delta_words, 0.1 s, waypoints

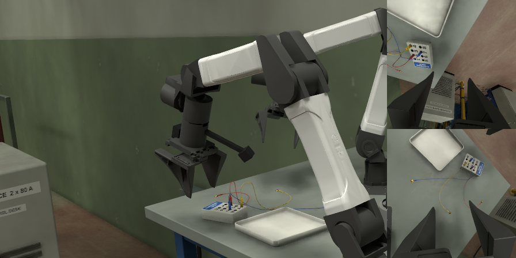R 180 346 1476, -28 91 -32, -96 -27 7, 75. L -18 385 1275, -23 95 22, -67 1 -74, 75. Camera 491, -2 20 98, 100 9 0

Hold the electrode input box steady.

R right 1 down 1 tipaway 0 L right 15 down 15 away 66 tipnear 1 ccw 1 tipright 1
